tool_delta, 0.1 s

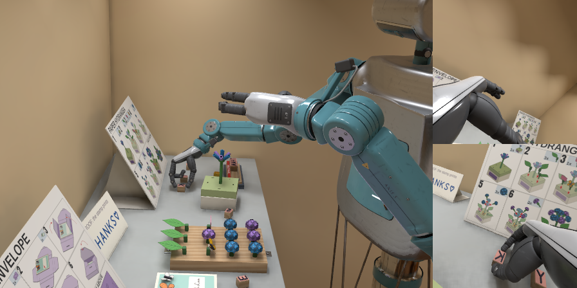R -90 680 1540, -1 90 -45, -100 0 3, 17, tips 15 24 124, 16 69 125, 6 44 74. L 84 207 861, -10 13 99, 99 -1 10, 96, tips 15 12 123, 21 -106 124, 4 -106 125. Base. Camera 705, 1 32 95, 100 -4 0

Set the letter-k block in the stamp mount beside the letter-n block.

R500500501500500500496t500503500i500496500m500500499 L500500500 B500500500
